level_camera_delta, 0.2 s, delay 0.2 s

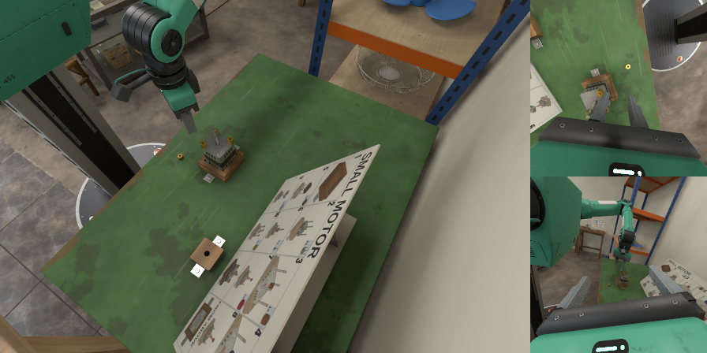R -469 288 142, 65 7 75, 70 -42 -57, 110. L -175 477 416, 0 100 0, -51 0 86, 34. Base. Camera 617, 0 87 50, 100 0 0

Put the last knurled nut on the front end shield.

R500500500 L475528496500436500500 B500500500
